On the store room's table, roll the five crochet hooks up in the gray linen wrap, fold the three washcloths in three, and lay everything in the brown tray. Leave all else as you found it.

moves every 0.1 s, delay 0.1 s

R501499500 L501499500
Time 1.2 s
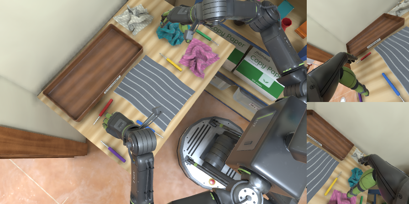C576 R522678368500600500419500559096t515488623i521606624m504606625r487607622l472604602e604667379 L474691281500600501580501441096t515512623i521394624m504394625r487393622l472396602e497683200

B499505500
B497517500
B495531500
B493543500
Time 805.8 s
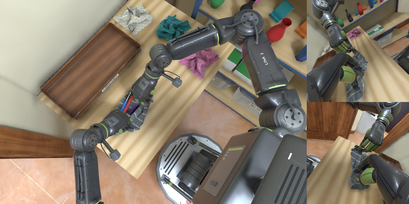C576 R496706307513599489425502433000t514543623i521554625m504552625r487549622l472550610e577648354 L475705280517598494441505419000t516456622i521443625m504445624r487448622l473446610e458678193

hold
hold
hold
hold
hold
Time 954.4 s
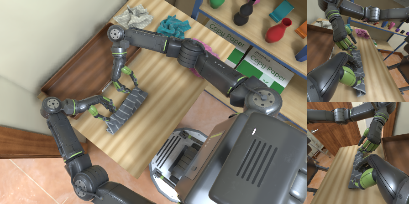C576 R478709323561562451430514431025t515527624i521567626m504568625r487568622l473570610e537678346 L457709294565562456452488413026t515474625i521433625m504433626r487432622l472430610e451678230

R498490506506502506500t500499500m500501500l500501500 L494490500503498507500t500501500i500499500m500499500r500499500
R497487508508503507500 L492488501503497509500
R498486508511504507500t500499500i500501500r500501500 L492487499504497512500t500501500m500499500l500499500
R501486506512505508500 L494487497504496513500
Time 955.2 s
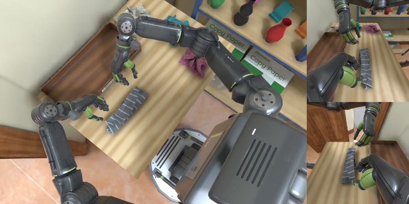C576 R478700329539586467417517447028t515525624i521569626m504568625r487569622l473571609e551673357 L451700293544586472469485406029t515475625i521431625m504431626r487431622l472429610e444673215

R505492503511509506500t500499500i500501500m500501500r500501500l500501500 L498492493503492512500m500499500l500499500
R505493503510509506500 L498493493503492511500
R504495503508509505500 L498495494503493510500
R504496502506508504500 L499496495502494508500
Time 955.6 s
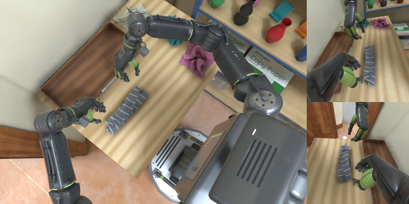C576 R479698331527593476409516462030t515524624i521569626m504569625r487570622l473572609e559672360 L449698290531593481483486403030t515475625i521431625m504430626r487430622l472428610e442672206

R503498501504505502500 L500497497502496505500
R502499500502502501500 L500498498501498502500
hold
hold
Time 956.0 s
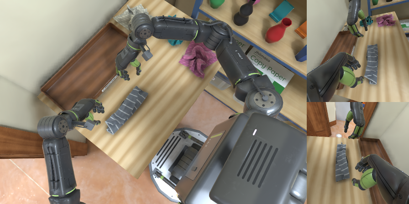C576 R480698332524595478407516467030t515524624i521570626m504569625r487570622l473572609e561671361 L449697290528595483487486402030t515475625i521431625m504430626r487430622l472428610e442672203

hold
R504499499500502502500 L503500497502499501500
R507500498500504505500 L506500495505498502500t500501500r500499500
R509501497501505507500 L508501493507498502500
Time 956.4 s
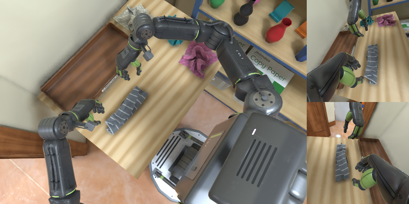C576 R480698332521595478406514469030t515524624i521570626m504569625r487570622l473572609e562672361 L449698289527595485489488401030t515475625i521431625m504430626r487430622l472428610e442672202

R510501497501505509500l500501500 L510501493508497502500i500499500l500499500
R511502497500506511500 L510502492509497503500
R512504497500507511500t500499500i500501500m500501500r500501500 L511503492510496503500m500499500
R513505496501508512500 L512504492511496503500
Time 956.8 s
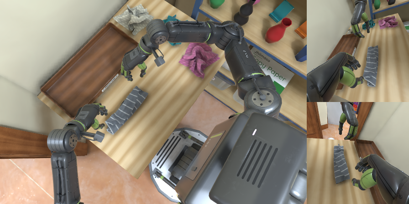C576 R484699331506597478403501477030t515524624i521570626m504569625r487570622l473572609e573675363 L453699287524597499493500400031t515476625i521430625m504430626r487430622l472428610e443676193

R513505495502509513500 L513504492511496503500t500501500
R513506494502509514500 L514505492512496504500
R512506494502509514500l500501500 L514506492513495504500i500499500r500499500l500499500
R511508493503509514500 L514507493513495504500
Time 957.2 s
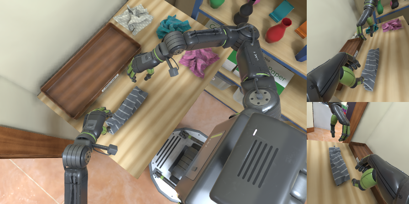C576 R488702329484597481402482489032t514523624i521571626m504570625r487571622l473573609e589677363 L458701284518597517499517402032t514477625i521430625m504429626r487429622l472428610e447680181

R511508493503510514500t501499500i500501500m500501500r500501500 L513508494513495504500t501501500m500499500
R510509492503510514500 L513509495513495505500
R510511492504509514500 L514510495513495505500l500499500
R508511491505509514500t500499500 L515510497513495504500t500501500
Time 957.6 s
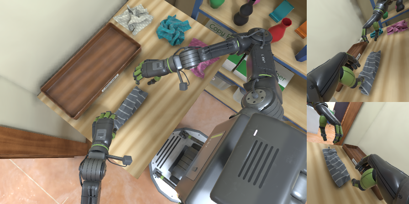C576 R492706326460591490409460503034t515523624i521571626m504571625r487572622l473573609e604681358 L464705283508592539505539408034t515477625i521429625m504429626r487429622l472427610e454685167

R507512491505509514500l500501500 L515511498513495504500i500499500r500499500
R506512491504509514500e518529477 L515511499512495504500
R506512492504509513500 L515511500512496504500
R504512492505508512500 L514512502511496504500
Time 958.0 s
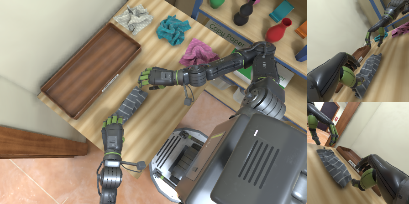C576 R494711322442581502419442512034t515522624i521571626m504571625r487572622l473574609e612693348 L470710283500583555509555417035t515478625i521428625m504429626r487428622l472426610e463694161

R503512492505508511500t500499500i500501500m500501500r500501500 L513512502510496504500m500499500
R503511493505507510500 L511510503509496504500
R502510494504507509500 L509509503508496503500
R501509495504506507500 L508509502507497503500
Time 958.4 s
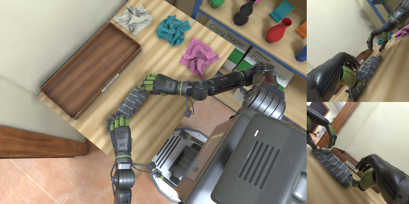C576 R495715320432572512429431515036t515521624i521572626m504572625r487573622l473574609e617705336 L474713284493576565510566425035t515478625i521428625m504428626r487428622l472426610e473703160

R501508496503505505500 L507508502506498502500
R500504498502502503500
L501501501501499501500
hold
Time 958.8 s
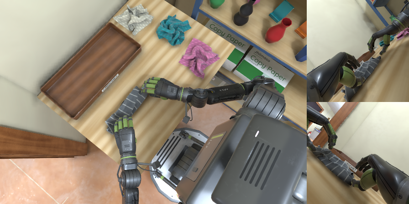C576 R495717319428567518435426516036t515521624i521572626m504572625r487573622l473574609e620713323 L476716285489571570510571430035t515478625i521428625m504428626r487428622l472426610e483710159

hold
R500500500
hold
hold
L499500500
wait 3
R499499500500501500500
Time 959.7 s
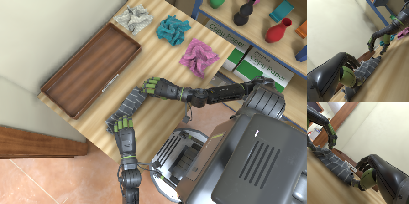C576 R495718319428567518435426516036t515521624i521572626m504572625r487573622l473574609e620713323 L476716285489571570510571430035t515478625i521428625m504428626r487428622l472426610e483710159

R497498501500501501500i500499500
R496498501500501501500
R495498501501501501500t500501500m500499500r501499500
R494498501501501501500
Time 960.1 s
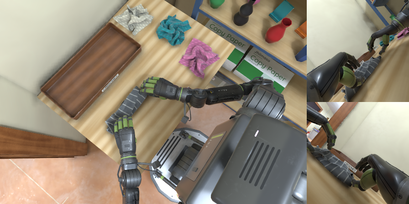C576 R494717319428566519436425517035t515521624i521572626m504572625r487573622l473574609e619714322 L476716285489571570510571430035t515478625i521428625m504428626r487428622l472426610e483710159

R494498502500501501500
R493499502500501501500
R493499502500501501500
R492499502500501501500
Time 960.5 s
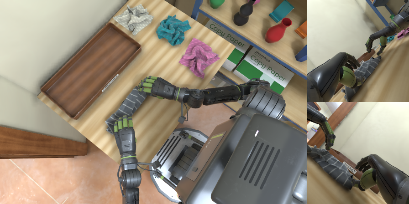C576 R491716320427565521438424518034t515522624i521571626m504571625r488572622l473574609e615716321 L476716285489571570510571430035t515478625i521428625m504428626r487428622l472426610e483710159

R492499503
R492500503
R492501503
R492502503
